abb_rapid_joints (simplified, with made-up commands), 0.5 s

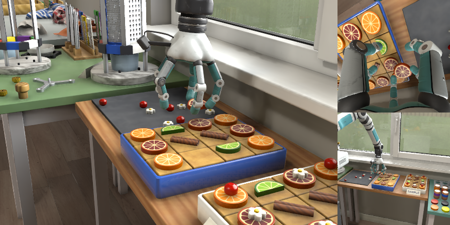R joints 15 61 85 -5 40 -25, 598 -162 103, -12 -3 -99, 96 24 -12, 90, tips 0 -54 146, 50 -16 147, 31 43 146, -32 43 147, -51 -16 146. Torso joints 802. Base. Camera 211 -940 400, 38 85 -35, 91 -41 -1
MoveAbsJ [15.4,60.9,85.0,-4.9,40.1,-25.3], v10, fine, tool0;
g_MoveTo 90.5;
Set_thumb [0.0,-53.7,146.4];
Set_index [50.4,-16.1,146.5];
Set_middle [31.1,42.7,146.1];
Set_ring [-31.6,42.8,146.9];
Set_little [-51.1,-16.3,146.4];
Set_torso [802.4];
Set_base [0.0,0.0,0.0];

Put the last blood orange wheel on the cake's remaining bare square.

MoveAbsJ [26.9,58.6,88.3,-7.0,38.5,-35.6], v300, fine, tool0;
g_MoveTo 89.9;
Set_thumb [0.0,-54.1,146.5];
Set_index [50.7,-16.1,146.6];
Set_middle [30.3,42.5,145.9];
Set_ring [-29.6,42.8,145.9];
Set_little [-51.5,-16.3,146.4];
Set_base [-0.1,0.2,0.0];
